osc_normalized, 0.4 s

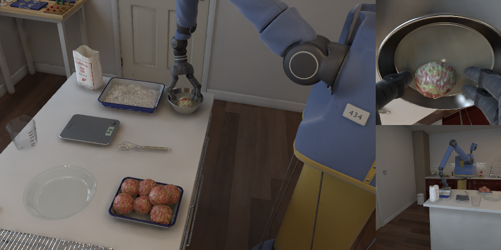R -74 -770 959, 24 34 -91, -82 57 0, 77, tips 0 -51 176, 15 49 178, -15 49 178. Base. Camera 1088 -60 1890, -67 -40 -62, -55 83 6

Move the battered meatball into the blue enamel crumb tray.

[0.000, 0.007, -0.060, 0.046, -0.032, 0.006, -0.02, 0.000, 0.000, 0.000, 0.000, 0.000, 0.000, 0.000, 0.000, 0.000, 0.000, 0.000, 0.000]
